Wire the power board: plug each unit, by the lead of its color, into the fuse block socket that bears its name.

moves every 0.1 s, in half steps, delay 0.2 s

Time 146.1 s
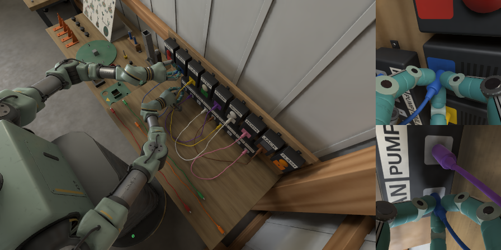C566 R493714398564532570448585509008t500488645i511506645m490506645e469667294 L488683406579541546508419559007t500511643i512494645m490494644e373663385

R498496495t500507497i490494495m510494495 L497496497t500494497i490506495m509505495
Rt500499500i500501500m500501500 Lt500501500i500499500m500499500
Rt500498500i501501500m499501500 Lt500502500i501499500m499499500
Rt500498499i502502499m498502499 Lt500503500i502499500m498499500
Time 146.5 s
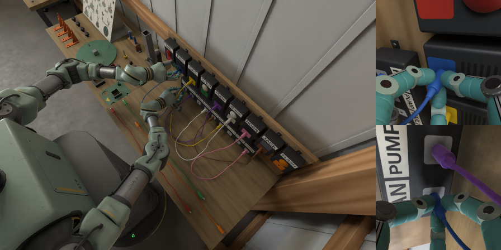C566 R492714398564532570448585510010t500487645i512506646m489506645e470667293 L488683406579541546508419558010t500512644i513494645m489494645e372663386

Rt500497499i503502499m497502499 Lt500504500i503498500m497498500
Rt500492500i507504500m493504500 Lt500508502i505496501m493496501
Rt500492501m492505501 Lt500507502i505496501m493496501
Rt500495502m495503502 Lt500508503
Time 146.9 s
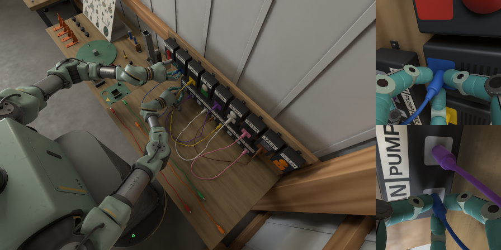C566 R493714398564532570448585510019t500482645i515509645m485508645e470667293 L488683406579541546508419558018t500516644i516492646m485492645e372663386

Ri502501501 L499496497t500508503m497498501
R496496492 L497496497t500509503i501499500
R484490479 L484490490t500509503
R467480463e529508478 L471482481
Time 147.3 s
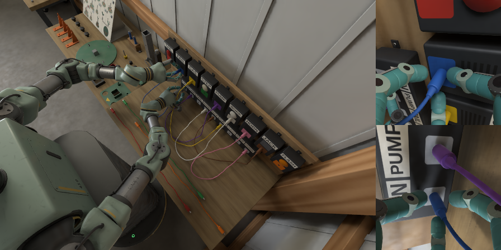C566 R492713398564532570448585510030t500477647i520511646m480511647e471667293 L487683405579541546508419558028t500520645i520489646m480489646e371663385

R452466449497498503500 L459474473499500502500t500507502
R445450446493494508500 L453470466497502503500t500499500
R440428442485490518500 L447464458494504506500t500496499
R437410439480486525500 L442460449490508511500
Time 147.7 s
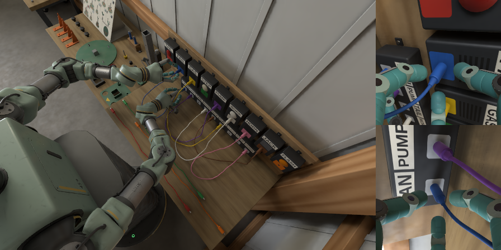C566 R486709391563534570446584507030t500477647i520511646m480511647e477669288 L482680402579542545509420559034t500528648i520489646m480488646e366662386

R449410429478488531500e561482467 L440458442486508516500t500497499
R468422416478492532500 L440460436483506519500
R502446399480500533500 L446470436482500521500
R527466384482506532500 L452484438484492522500
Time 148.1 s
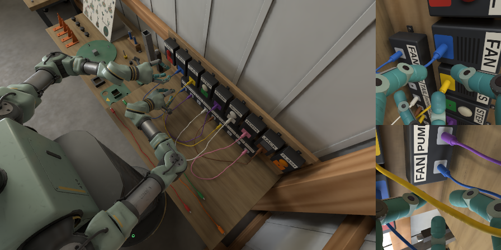C566 R477697380552551569434574494030t500477647i520511646m480511647e487667282 L472674393577551539517425564031t500524647i520489646m480488646e360655389

R545482374482512532500 L461500442484484520500
R553488368482514532500 L469510444485476518500
R556488367482516532500 L475516446486472516500
R556490367483516530500e560496409 L476520449488470517500
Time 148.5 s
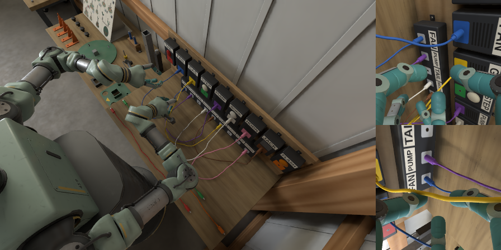C566 R482693360544567560421560491030t500477647i520511646m480511647e497670269 L465673384568563539520434572031t500524647i520489646m480488646e364651391

R556490367483516530500e561486407 L476520449488468517500
R556492367483516530500 L476520449490468517500
R556490367482516532500 L476520449490468517500
R556492367482516532500 L478520450490468517500t500496500i497501500m503502500
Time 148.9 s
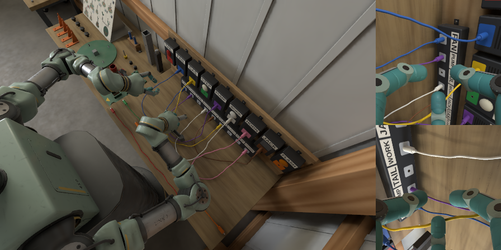C566 R492692338536579550411545493030t500477647i520511646m480511647e507669254 L460678375554572544512441580031t500524647i520489646m480488646e374652390

R555492371481518529500 L480522450492466516500t500492497i491505496m509505496
R552494372482520526500t500503500i498499500m503499500 L480522450493466514500t500497500i498501500m502501500
R548498377483524519500t500507497i491495496m509495496e536458400 L480524450495466515500t500492497i490506496m510506496e589430496
R543502379482528515500t500502500i498499500m502499500e525462405 L479526452495466513500t500485492i482511489m518511489e592414492
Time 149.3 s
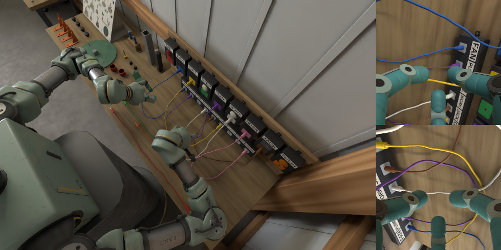C566 R500691319527588540405530497030t500477647i520511646m480511647e515664240 L457682368540578548503446584020t500519645i515491645m485491645e384650389

R539504384481530510500t500507497i491495496m510494495e520462416 L478526454497464514500t500502501i503499502m497498502e597408484
R538506388481534506500t500497501i503501501m498501501e515460423 L478528456499464515500e598414476
R535510391481536500500t500498501i503502501m497502501 L478530454499464515500t500510505
R533514395480540495500i505503503 L480530455502464513500m495497502
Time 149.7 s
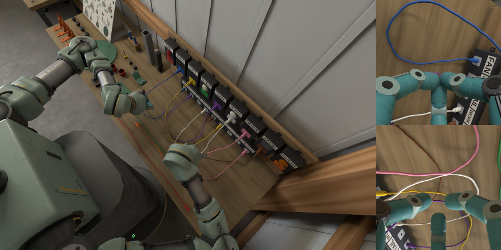C566 R509692296525594525403522512014t500484645i513507644m488507644e521655220 L453687360522582553489448585014t500516645i512494645m488493644e404633387

R530516398480542491500 L480530455502462513500
R529518400479542488500 L482530455502462513500
R527518401479542488500m499500501 L481530457502464511500i500499500
R529518402477542487500 L482532455502464511500
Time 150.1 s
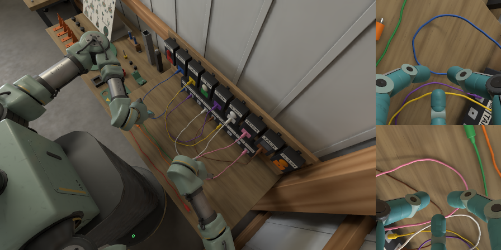C566 R515695278532594508409528531024t500480646i518510647m483510646e523648210 L450693352504582557476445580024t500520647i517491647m483490646e419625379

R529518402479544488500 L482532455502466511500
R529518402479544488500 L481532457502466513500e548514454
R529518400479544488500 L481532464502466513500e537522462
R529518402479542488500 L482536472502468511500
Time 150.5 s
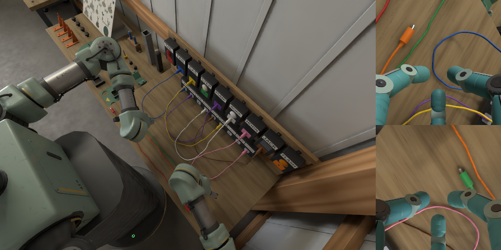C566 R520699261538592487422539548025t500480646i518510647m482510647e523643203 L447698345486581557464442573024t500520647i517490647m483490647e430624371

R527520406479540488500 L482538485500472511500
R527526412479538488500 L484542497500474511500
R526538428478532486500e494514487 L485544507500476511500
R521552446478524486500 L485546514501478509500
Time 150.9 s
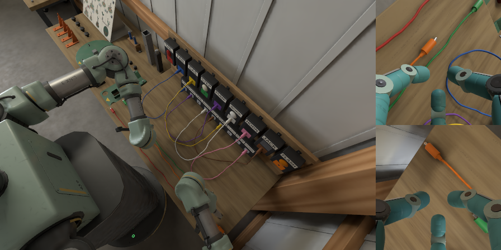C566 R526702244539586467438551560025t500480646i518510647m482510647e522640197 L444705341471579554456439566024t500520647i517490647m483490647e433628367

R517560464479516486500 L486540514500482506500
R513556477483510490500 L489532513500484506500
R507536487e500518519 L493520508
R502516494495502496500
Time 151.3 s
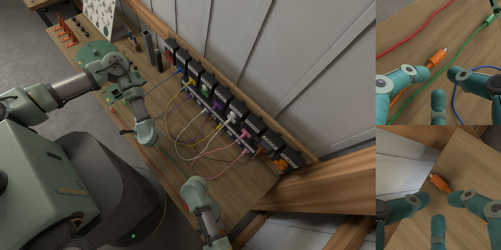C566 R530712236540578453449562560025t500480646i518510647m482510647e521645199 L442712343461577550452436560024t500520647i517490647m483490647e432634367

hold
hold
hold
hold
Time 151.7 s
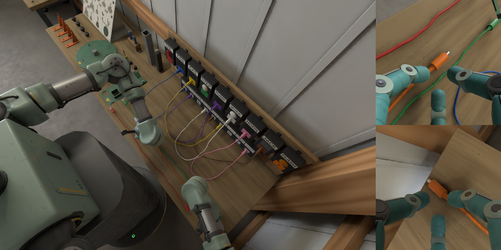C566 R531714235541576451451564559025t500480646i518510647m482510647e522645200 L441714344459576549451436559024t500520647i517490647m483490647e432635367

hold
R497496503 L497498501
R496496505 L495498502
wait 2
L497498501
hold
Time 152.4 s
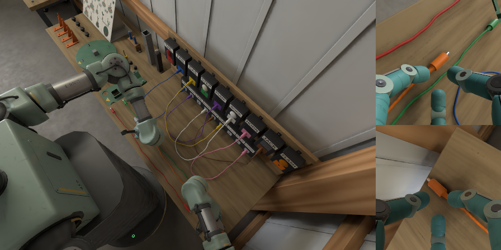C566 R530714236541577451451564559025t500480646i518510647m482510647e522645200 L441714344459577549451436559024t500520647i517490647m483490647e432636367

hold
R507510487 L487512512
R515524476 L477526522e472534520
R520532469500498500500 L470536530500498500500
R519532471 L472534526
R514528479 L477530522
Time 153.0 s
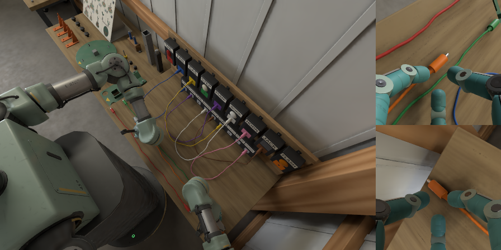C566 R532717233541577450451564559025t500480646i518510647m482510647e520648197 L439716346459577549451436559024t500520647i517490647m483490647e428639369

R510524484 L484526515
R503516492
Rt500504500i497500501m503500501 Lt500495500i497500501m502500501
Ri497501501m503501501 L494508504m502499502
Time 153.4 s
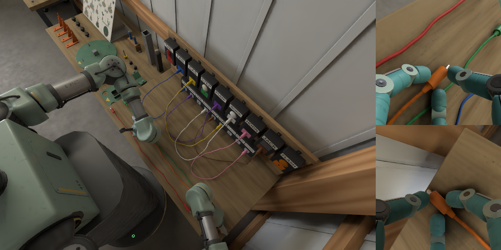C566 R535721230542577451450564558021t500480646i516507645m484507645e518650194 L436721349459577549451436559021t500520647i516493645m484493645e425643371

R499506497t500505500m503502501 Lt500495500i497499502m503499502
Rt500502500i501505501m499505501 Lt500495500i497499502m503498502
Rt500503499i497503500m502503500 Lt500497499i498498500m502497500
Rt500503498i496502499m503502499 Lt500494497i495499498m505499498
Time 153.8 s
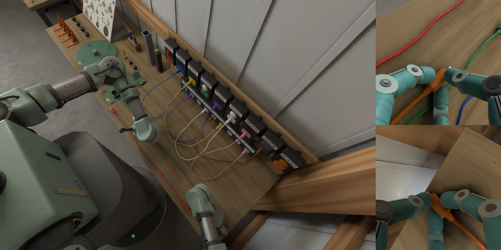C566 R535722230542577451450564558014t500484647i514504645m487504645e518650194 L436721349459577549451436559014t500516647i513496646m486496646e425643371

Lt500494497i494500498m506500498
Ri497502500m503502500 Lt500494498
hold
hold
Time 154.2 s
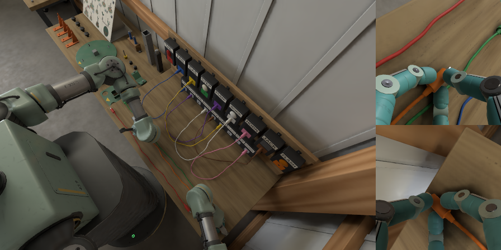C566 R535722230542577451450564558013t500484646i513504644m487504644e518650194 L436721350459577549451436559012t500514647i513496645m487496645e425643371

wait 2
R496500499 L495502502
R496484501 L496488501
R492466504 L499470497
R492454506i497501499m504500499 L499456496
R492450506m504500499 L500452494
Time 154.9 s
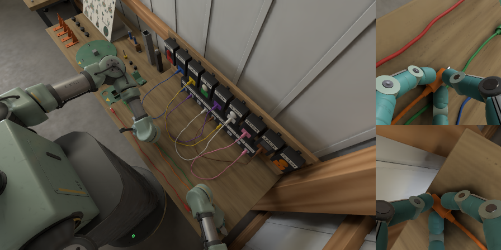C566 R535720230542577451450564558013t500486645i513506645m486506645e519649194 L436720350458576549451436559010t500511646i513495646m487495646e425642371

R492464504 L498464495
hold
L498492499
R497496501
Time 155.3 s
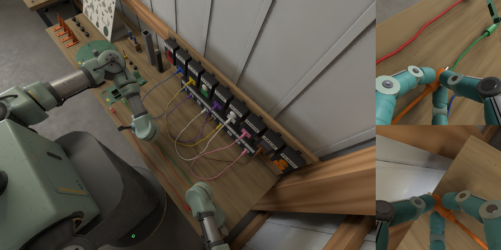C566 R534714230542577451450564558013t500486645i513506645m487506646e520645194 L436714349458577549451436559009t500510646i513495646m487495646e427636372

hold
hold
hold
hold
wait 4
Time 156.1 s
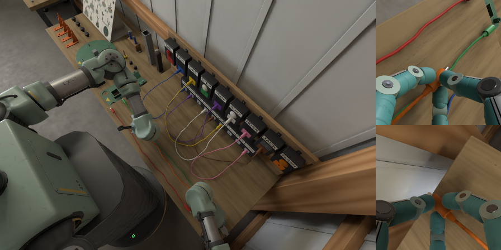C566 R534714231542577451450564558013t500486645i513506645m487506646e520645194 L436714349458576549451436559009t500510646i513495646m487495646e427635372

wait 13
R514472515500488500500 L523474502500512500500e508490494
R530448530500476500500t500501500i495499499m505499498 L549450505500526500500t500498499i493502497m507502497
R547422547501462498500t500502499i495499498 L578424507501540498500t500497499
R555410554499456497500m505498498 L590412509503546499500i492502497
R560402558499452497500i495499498 L598404510503548499500t500498499i492502496m507502497e523446483
R562400558499450497500e503482503 L600404510502550501500m508502497e521442484
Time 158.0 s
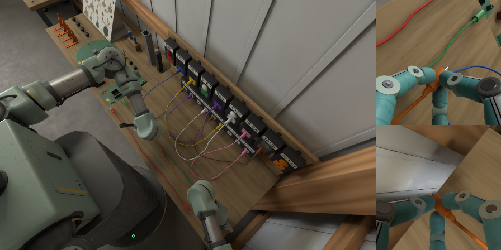C566 R540706236548577458443564551012t500488645i513506645m487506646e521642193 L445706350466577555460436565008t500509645i512495646m487495646e431628369

R560400558501450498500 L600404512502550501500e516442485
R560402558501450498500 L600406510503550499500e514450486
R558406557501450498500 L600408506501550498500e512454485
R558410557499448497500 L599412503501550498500
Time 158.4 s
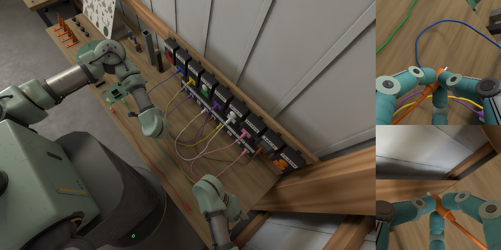C566 R551690246558576473431564533011t500488644i513506645m487505646e521638192 L463690352483576563480435573007t500508645i512495646m487495646e434618367

R554416556499448496500 L599416501501550498500i493501497e505480493
R555418554499448496500 L600422500503550499500e508494490
R553422553501450496500 L601424496503550499500e510510489
R551426552501450498500 L601428491503552499500e513528488
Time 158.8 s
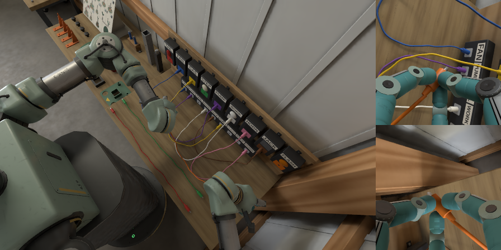C566 R561676256565576491425565511011t500488644i513506645m487505646e521635191 L481676353502576565501435576007t500508645i512495646m487495646e435613365

R550430550499450497500 L602432488503552499500e512548490
R550434550499448497500 L600434487503552499500
R550434552499448497500 L600436487503550499500m509502496
R550436552501448498500 L600438487503550499500
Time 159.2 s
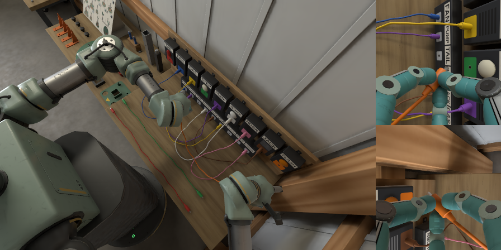C566 R571664266565575510425566490011t500488644i513506645m487505646e522632192 L500664351521575562523434571007t500508645i512495646m487495646e437618363

R548438551501450498500 L600440489501550498500
R548442549501452496500 L597442490501550498500
R549456547501458496500 L587458501501544498500e520530469
R548476545499464496500 L574476512503538499500t500501500
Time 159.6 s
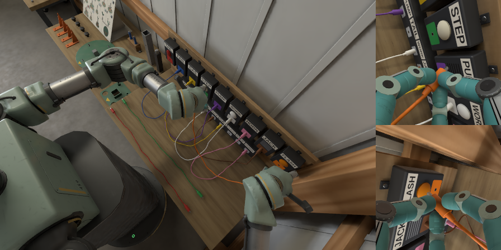C566 R580654275560575528432566469011t500488644i513506645m487505646e523630195 L518654349538575554543434562007t500508645i512495646m487495646e441624358

R547498542499470497500 L561500526503530499500m509501496
R543510539499476497500 L548512532503524499500i492500497
R530518528 L530518528501516498500t500499500
R515522516501492498500 L515522516501510498500t500498499i493502497m507502497
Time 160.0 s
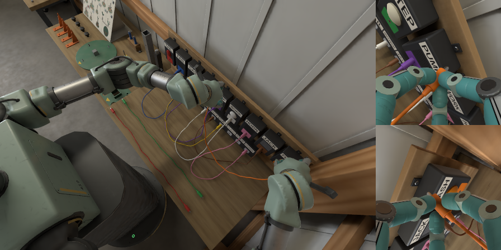C566 R588651283553575540440567455011t500488644i513506645m487505646e525631202 L531651352548575546555434551008t500509645i512495646m488495646e442627355

R504522506 L504524506
R498522499 L498524499
R496516499 L496516499
hold
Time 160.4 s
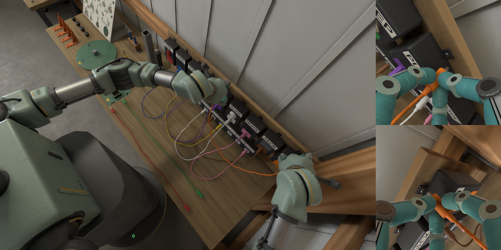C566 R592655286552574543443567452011t500488644i513506645m487505646e525634204 L535655354551574543557433547007t500508644i512496646m487495646e442630356

R497498501500500500500 L496502501
Li492501497m507501497
Lt500499500
hold
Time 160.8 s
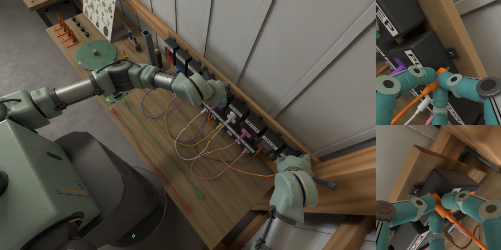C566 R592657286552574543443567453011t500488644i513506645m487505646e525634203 L535656354551574543557433547007t500508644i512496646m487496646e442630356

hold
R496500501508500490500i496499498m504499498 L494504498508498490500i494500498m506500498
R494504498516502478500i498500499m502500499 L492508497516498480500t500499500i498500499m502500499
R491508495523502470500t500499500i501500500m499500500 L491510495523498472500t500501500i501500500m499500500
R489510494527502467500i501501500 L489514494526496469500t500502500i502499500m498499500
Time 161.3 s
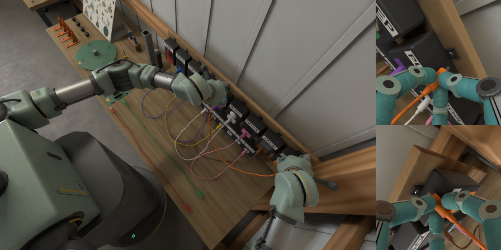C566 R592657286553572544445569454011t500488644i513505645m487505646e524636201 L535656354553572545555430546007t500508644i512496646m487496646e441632357

R491512497527502467500m500501500 L491516495527496467500t500504500i503498500m497498500
R492512499526502469500 L493516495526496469500
R494508500518502479500 L494512498518498479500m499498500
Li500499500m500499500
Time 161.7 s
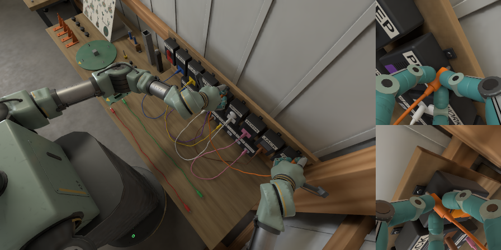C566 R591658285565556552456583465014t500486644i514506645m485505646e521641194 L534657354562556555543417536012t500511645i514496646m485495646e439637358

Rt500502499 Lt500498499
hold
Rt500503499i499500500 L497502501
Rt500496502i498501501m503501501 L497502501498500499500t500502501i496499501m504499501
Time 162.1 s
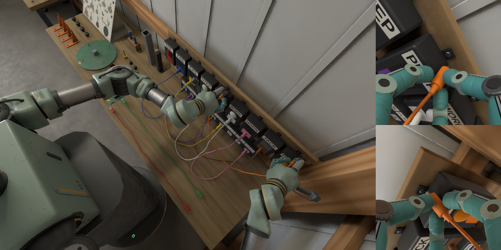C566 R591659285570545556464589472015t500486645i514506645m486506646e519644190 L534658353567545559534411530016t500514645i515494646m484494646e437641359

Ri497500501m504500501 Li496500501
Rt500496502i501502501m502501501 Lt500502501i496500500m504500501
Rt500511495i488494493m512494493 Lt500495498i493503496m506502497
Rt500522488i474486480m526487480 Lt500494497i492503495m507503496
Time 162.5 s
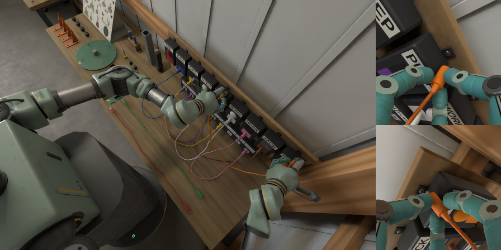C566 R591659285570545556464589472015t500483646i514507647m487506647e519644190 L534658353567545559534411530014t500516646i513494647m487494646e437641359

Rt500529481i466481470m534482469 Lt500492497i491504495m508504495
Rt500526483i467483472m532483471 Lt500492497i491505496m508504496
R496498501i468484473m532484472 Lt500491496i490506495m509504495
Lt500491496i489507494m510505494
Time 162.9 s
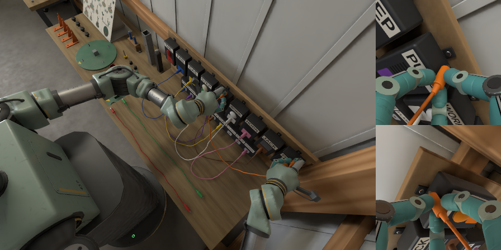C566 R591659285570545555464589472009t500487644i511505644m490504644e519644190 L534659353567545559534411530011t500515646i511494646m489495645e437641359

R497496501 L497498501t500490496m511506494
R496492501m532485472 L496494501t500489495i488508492m512507493
R492486497 L488486492t500488495i487509492m513507493
R487482493 L476482479499500497500t500488494i486509491m514508492
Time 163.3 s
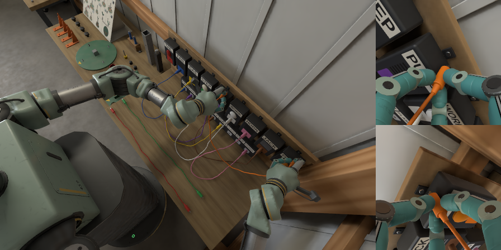C566 R591659285570546555464589472009t500487644i511505644m489504644e519644190 L534658353567545559534411530010t500515646i511494646m489495645e437641359

R479480486501498498500 L458488451494500494500t500487494i485510491m515508491
R469484478 L446502425490500488500t500486493i484510490m516509490
R457492472 L451528404486500486500i483511488m517509489
R451500465501500498500 L467554397486500485500t500485492i482512488m518510489
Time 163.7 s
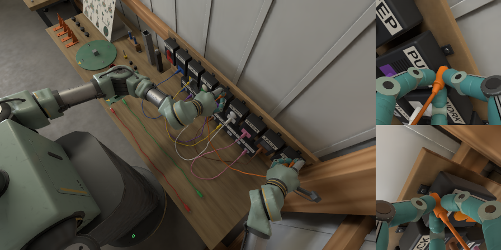C566 R589657284570545556464589472008t500488644i511505644m489504644e518643187 L530657349568545558532411532010t500514646i511494646m489495645e437645358

R451512465503500497500 L485576395485500484500t500484491i481512487m518511488
R453528471503498497500 L495586396485500484500t500483491m519511487
R461546480503498497500 L498592399485500484500t500482490i479513485m520511486
R466558488 L501594409485502484500m521512485
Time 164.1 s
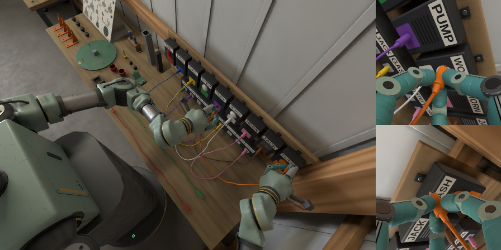C566 R582658278570544556466590473008t500488644i511505644m489504644e515641179 L526666332572543554524411539009t500514646i511495646m489495645e437657349

R475564493501498498500 L504600429485502484500t500481489i478514484m522512485
R480562497501498498500t500523485i467484473m533485472 L512608453485502484500t500480488i477515483m522513484
R489556502 L519618483485502484500i476515482m523513483
R495548507501500498500 L526622505485502484500t500479487i475515481m524514482e491520490
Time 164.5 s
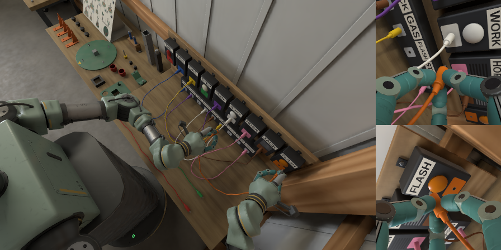C566 R577668276570542558467591473008t500488644i511505644m489504644e512644176 L527683317576541550516413547009t500513646i511495646m490495645e437667340

R504542512 L530612523486502485500t500478486i474516480m525514481
R510538514501500498500 L533594531490502488500i472515478m527514479
R514536515 L540570538t500477486i471516477m528515478
R516534514 L545552540495500496500
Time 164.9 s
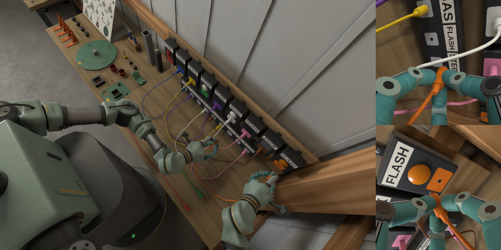C566 R577676277570542558468591474008t500488644i511506644m490505644e511649178 L532703318580538547508416554008t500513645i510495645m490495645e435670339

R514528514 L547534542t500476485i470517475m529516476
R511522510 L542524538t500476484i469518474m530516475
R506510508i467485473m534486472 L527510527
R501502504501500498500 Lt500474483i468518472m531517473
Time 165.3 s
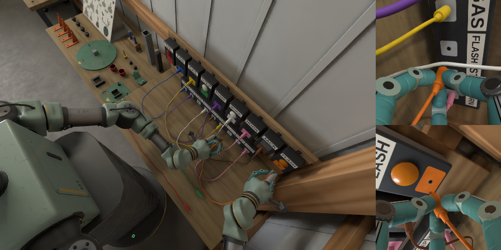C566 R580683280570541558468591474008t500488644i511506644m490505644e511653181 L540712324581537546506417556008t500513645i510494645m490495645e438669336

Li467519471m532517472
Lt500473482i467519470m533518471
hold
hold
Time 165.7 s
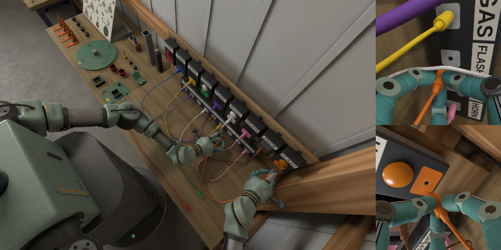C566 R581684280570541558469591474008t500489644i511506644m490505645e511654181 L543713327581537545506417556008t500513645i510494645m490495645e438668335

R506496506496500505500 L502498505504498495500
R514494514493500508500i466485472m534485471 L507498509507496492500
R521492518492500512500 L511500510508494490500
R519492517492500510500 L512498513508494490500
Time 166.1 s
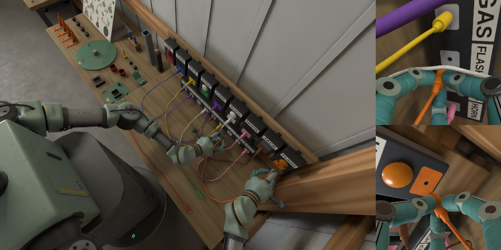C566 R582684281569543558467590472008t500489644i511506644m490505645e512653183 L543713327581535547504416554008t500512645i510494645m490495645e439668334

R517492517495500507500 L514496515
R515494516497500503500 L514496515504498495500
R514496515t500521486m535486470 L513494517
R514496515 L512496519
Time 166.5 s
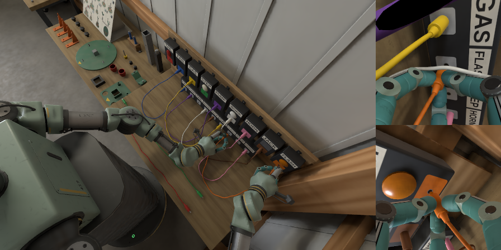C566 R586683284567548556463588469008t500489643i511507645m490505645e515651187 L546713330581529550499414551008t500512645i510494645m490495645e440668330

R515498518t500520487m534486471 L515496522
R519498519 L517496525
L515496524
hold
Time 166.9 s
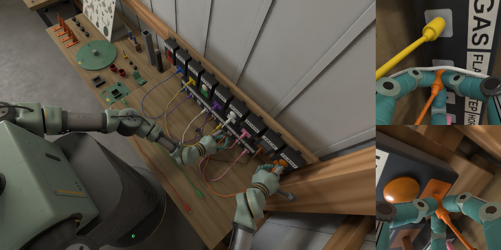C566 R587683286567549556463587469008t500491642i511508645m490507645e516652191 L548713330582529550499414551007t500512644i510493645m490495645e441668328

Rt500518488
hold
Rt500517489
hold
